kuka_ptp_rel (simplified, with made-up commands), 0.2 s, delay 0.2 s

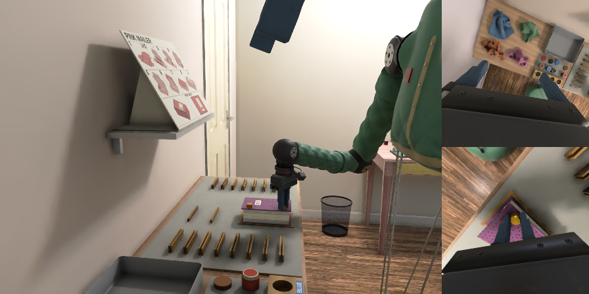R joints 3 37 -29 128 35 -107 83, 484 -216 86, 0 0 -100, 61 79 0, 21. L joints 33 111 -29 105 105 -70 7, 586 762 604, 36 2 -93, 4 -100 0, 110. Torso joints 870. Base. Camera 599 1049 573, 9 -97 -21, -100 -9 -1

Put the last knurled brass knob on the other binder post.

R: PTP_REL {A1 0.45, A2 0.94, A3 -0.68, A4 -0.11, A5 1.16, A6 0.74, A7 9.29}
R: GRIP(32.8)
L: PTP_REL {A1 -0.04, A2 -0.02, A3 0.05, A4 0.05, A5 -0.05, A6 0.00, A7 0.08}
